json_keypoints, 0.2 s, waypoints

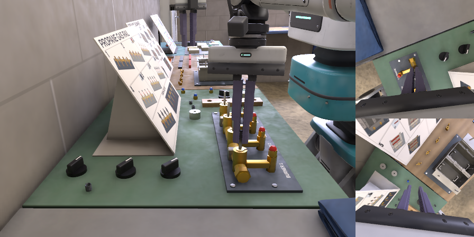R 442 -331 187, 0 0 -100, -86 -51 0, 25. L 339 274 84, 3 12 -99, 98 -22 0, 5. Base. Camera 431 757 316, 5 -93 -37, -100 -4 -3
{"right": {"points": [441.2, -330.7, 306.9, 461.0, -319.4, 187.0, 422.5, -342.0, 186.8]}, "left": {"points": [335.5, 259.8, 203.0, 351.3, 271.7, 84.0, 327.3, 277.1, 83.9]}, "base": [0.0, 0.0, 0.000]}

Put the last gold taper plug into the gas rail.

{"right": {"points": [441.4, -330.4, 306.5, 461.4, -319.6, 186.6, 422.6, -341.6, 186.4]}, "left": {"points": [335.3, 259.6, 199.3, 356.0, 270.5, 80.3, 322.2, 278.1, 80.2]}, "base": [-0.5, 0.0, 0.000]}
